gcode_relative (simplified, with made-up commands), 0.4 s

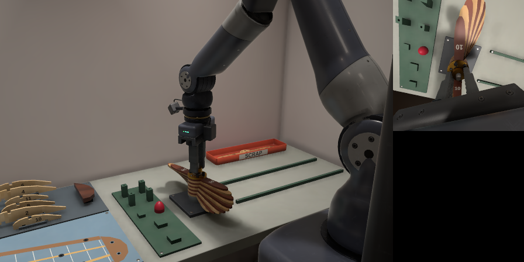R 483 103 105, 0 0 -100, 54 -84 0, 24. Base. Camera -277 539 476, 83 -47 -30, -50 -87 0

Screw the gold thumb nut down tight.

G91 G1 X-0.3 Y0.0 Z-0.3 A0.0 B0.0 C0.2 S34.1
